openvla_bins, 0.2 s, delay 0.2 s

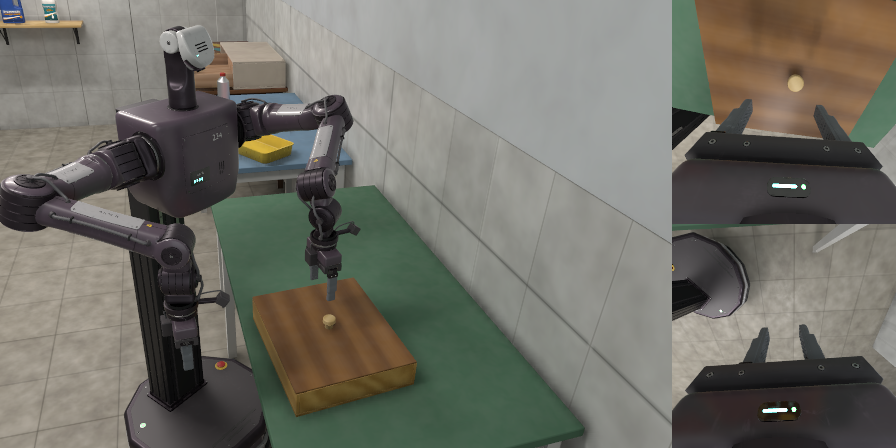R -331 293 1240, -5 88 48, 34 46 -82, 43. L -35 157 1437, -5 87 48, 45 45 -77, 90. Base. Camera 1027, 5 -88 -48

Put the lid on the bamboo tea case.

done
